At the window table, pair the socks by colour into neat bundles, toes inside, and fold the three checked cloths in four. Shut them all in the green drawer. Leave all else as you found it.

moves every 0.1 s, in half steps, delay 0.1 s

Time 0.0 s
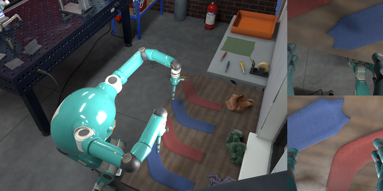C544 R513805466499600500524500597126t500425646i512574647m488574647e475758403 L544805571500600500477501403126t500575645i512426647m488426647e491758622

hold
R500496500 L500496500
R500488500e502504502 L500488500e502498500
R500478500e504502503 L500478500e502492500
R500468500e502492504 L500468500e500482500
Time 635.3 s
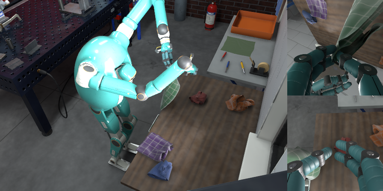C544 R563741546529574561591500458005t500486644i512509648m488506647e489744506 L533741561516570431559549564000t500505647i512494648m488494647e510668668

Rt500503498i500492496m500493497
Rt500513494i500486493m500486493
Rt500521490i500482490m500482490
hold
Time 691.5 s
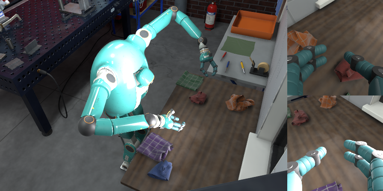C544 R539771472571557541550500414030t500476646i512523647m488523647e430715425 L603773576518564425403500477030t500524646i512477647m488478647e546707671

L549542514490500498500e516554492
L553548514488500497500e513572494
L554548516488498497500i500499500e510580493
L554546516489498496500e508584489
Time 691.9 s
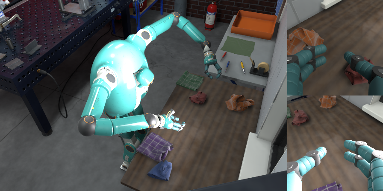C544 R540771472571557541550500414030t500476646i512523647m488523647e430715425 L613782579518558420402500478030t500524646i512477647m488477647e549719669

L554548516489500496500e508586480
L554546516488500497500e507588472
L553544514488498497500e506584466
L538546504490498498500e505576464
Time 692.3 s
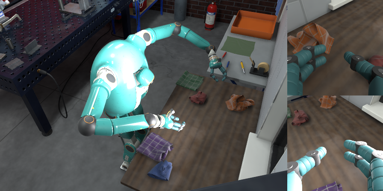C544 R540771472571557541550500414030t500476646i512523647m488523647e430715425 L625791582519550416402500478031t500524646i512476647m488477647e551737665

L523538489492498497500e501562466
L515532480492498497500e500554467
L508532476492500497500e500550467
L506534475492500497500e497548466
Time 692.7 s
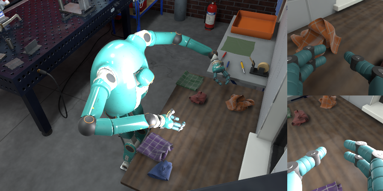C544 R540771472571557541550500414030t500476646i512523647m488523647e430715425 L631800581521544412403500477031t500524646i512476647m488477647e552752657

L508532474492498497500e498546463
L506530475493498499500
L504532476493500499500
L507522479492500497500
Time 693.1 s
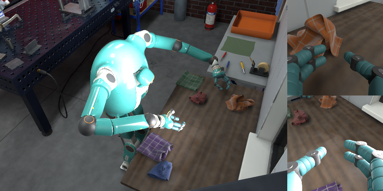C544 R540771472571558541550500414030t500476646i512523647m488523647e430715425 L632807576521538410403500477031t500524646i512476647m488477647e552762649

L506518484495500498500
L501510493
hold
hold
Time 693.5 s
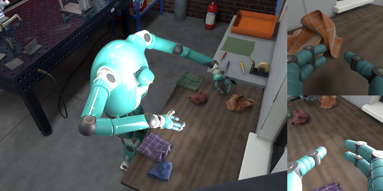C544 R540771472571558541550500414030t500476646i512523647m488523647e430715425 L633811572522534409403500477031t500524646i512476647m488477647e553765643

hold
L502504495
L505508487t500499500i500501500m500501500
L506512480
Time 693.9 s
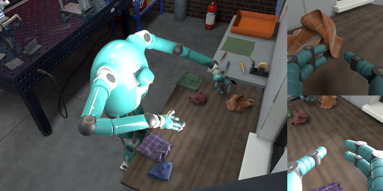C544 R540771472571557541550500414030t500476646i512523647m488523647e430715425 L633812572522534409403500477031t500524646i512476647m488477647e553765643

L508514474
L508516474t500496499i500503499m500504499
L508516474t500499500i500501500m500501500
L507514477i500501500
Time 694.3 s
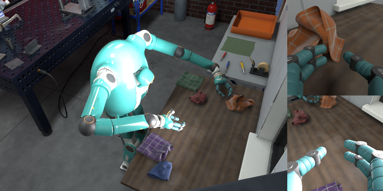C544 R540771472571558541550500414030t500476646i512523647m488523647e430715425 L635815566522534409403500477027t500522645i512478646m488479647e554766636

L506510480
L505508482i500501500
L503506483
L502504481
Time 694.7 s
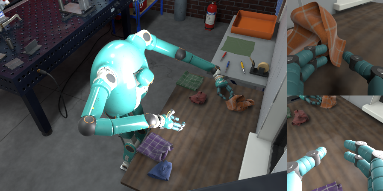C544 R540771472571558541550500414030t500476646i512523647m488523647e430715425 L636817562522534409403500477027t500522645i512478647m488479647e556767629

L503504483
L499504485
L498504486
L495504489
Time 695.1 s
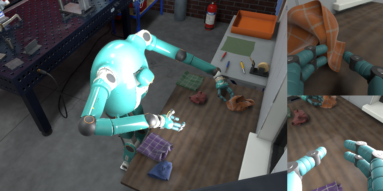C544 R540771472571557541550500414030t500476646i512523647m488523647e430715425 L636818558522534409403500477026t500522645i512479646m488479647e557767626

L495500489
L496500491
L497502495
L496502497
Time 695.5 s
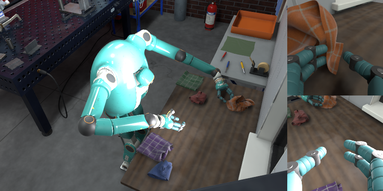C544 R540771472571557541550500414030t500476646i512523647m488523647e430715425 L635818556522534409403500477026t500522645i512479646m488479647e556768626

hold
hold
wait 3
L501500502
L501500506
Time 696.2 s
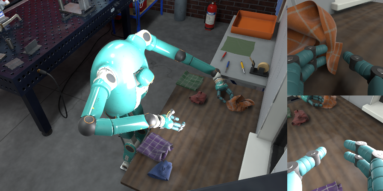C544 R540771472571557541550500414030t500476646i512523647m488523647e430715425 L635818556522534409403500477026t500522645i512479646m488479647e556768626

L500498509
L501500511
L503500507
L504500500
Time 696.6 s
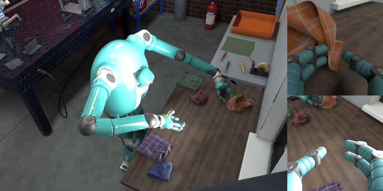C544 R540771472571557541550500414030t500476646i512523647m488523647e430715425 L635818558522535409403500477026t500522645i512479646m488479647e556768627

L507500497
L511502495
L508500489
L503502488
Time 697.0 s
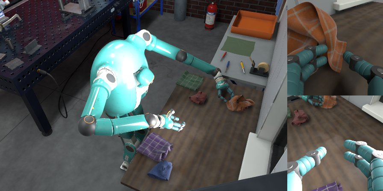C544 R540771472571558541550500414030t500476646i512523647m488523647e430715425 L637818557522534409403500477026t500522645i512479646m488479647e557767623

L502502490
L501500488
L503500488
L503502488
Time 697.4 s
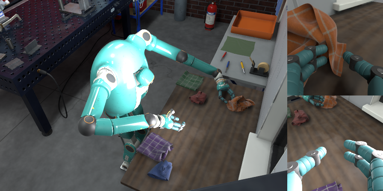C544 R540771472571557541550500414030t500476646i512523647m488523647e430715425 L637819555522534409403500477026t500522645i512479646m488479647e558766620

L502500490
L501500493
hold
hold
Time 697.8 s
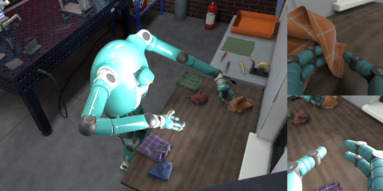C544 R540771472571557541550500414030t500476646i512523647m488523647e430715425 L637819553522534409403500477026t500522645i512479646m488479647e559765617

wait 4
Lt500499500m500501500
Lt500496499i500503499m500504499
L497500499t500497500i500503500m500503500
Lt500495499i500504499m500504499
Lt500488496i500509497m500509497
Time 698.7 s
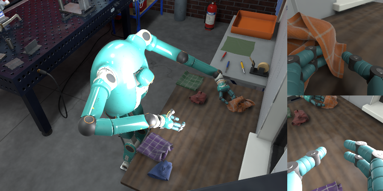C544 R540771472571557541550500414030t500476646i512523647m488523647e430715425 L637819553522534409403500477022t500520645i512481646m488481646e559765618

L500500500t500498500i500501500m500502500
Lt500495498i500504499m500505499
L498500501t500503502i500497502m500498502
Lt500497500i500502500m500502500
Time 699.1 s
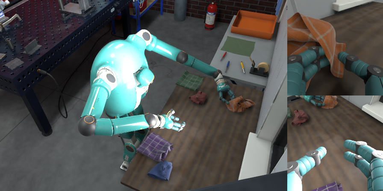C544 R540771472571557541550500414030t500476646i512523647m488523647e430715425 L637819553522534409403500477011t500514644i512485645m488486645e558766618

L497500499t500502502i500499501m500499501
Lt500495499i500504499m500505499
L498500501t500501501i500502501m500501500
L498500501t500497499i500502500m500503499
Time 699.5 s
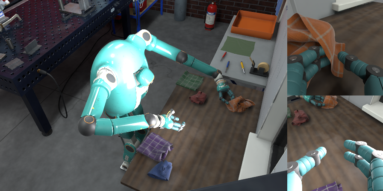C544 R540771472571557541550500414030t500476646i512523647m488523647e430715425 L637819552522534409403500477010t500513645i512485646m488486646e558766619

Lt500492497i500506498m500506498
L497500499t500499500i500501500m500501500
Lt500495498i500505499m500504499
Lt500505503i500499502m500498502
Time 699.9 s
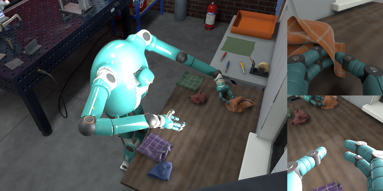C544 R540771472571557541550500414030t500476646i512523647m488523647e430715425 L636819552522534409403500477000t500507643i512490645m488491645e558767620

L500500500t500501501i500500501m500500501
Lt500497499i500502499m500503499
Lt500490496i500507497m500508497
Lm500507497
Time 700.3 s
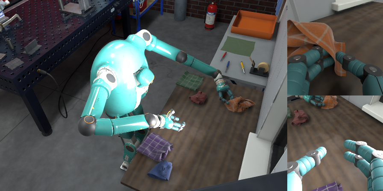C544 R540771472571557541550500414030t500476646i512523647m488523647e430715425 L636819553522534409403500477000t500507643i512491645m488492645e557767621

L497500499t500486493i500511495m500511495
Lt500483490i500514493m500514493
L498500501
Li500513494m500514493
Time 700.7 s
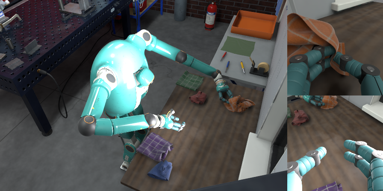C544 R540771472571557541550500414030t500476646i512523647m488523647e430715425 L636819552522534409403500477000t500503642i512494644m488494644e557767621

hold
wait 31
L500490500
L497478499504500498500
L497468499506500499500
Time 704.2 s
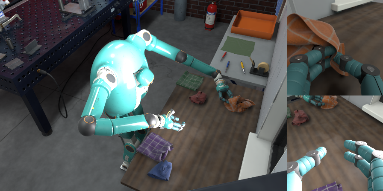C544 R540771472571557541550500414030t500476646i512523647m488523647e430715425 L636818552522534409403500477000t500503642i512494644m488494644e557767623

L495458498506500499500e505478551
L495452498508500498500e506472550
L495454498508500498500e506470544
L495454498507500497500
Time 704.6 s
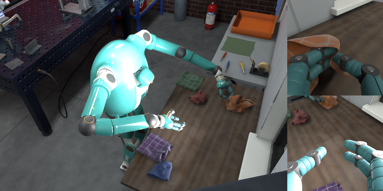C544 R540771472571557541550500414030t500476646i512523647m488523647e430715425 L635810552522539411403503477000t500503642i512494644m488494644e557763633

L495454498507500497500
L494452496508500498500
L494452496508502498500
L493448495511502495500
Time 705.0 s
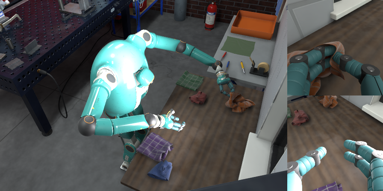C544 R540771472571557541550500414030t500476646i512523647m488523647e430715425 L634800551523544413403506477000t500503642i512494644m488494644e559756641

L489442492514502493500
L486434489520502490500t500484491
L483430488524504486500
L481428487524504486500e515404508
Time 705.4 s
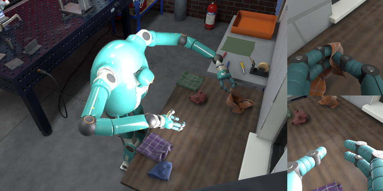C544 R540771472571557541550500414030t500476646i512523647m488523647e430715425 L632787550525552418403514479000t500503642i512494644m488494644e562743646

L481430487524502486500i500513494e512408503
L481428487524502486500e509418496
L478434486525504488500
L481424487524504486500m500514494
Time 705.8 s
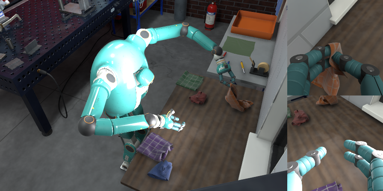C544 R539771472571558541550500414030t500476646i512523647m488523647e430715425 L628773548530564429405527485000t500503642i512494644m488494644e564724647

L481432487525502488500
L480432485525502488500
L478432486524504486500t500484490m500514493
L474434484521506488500
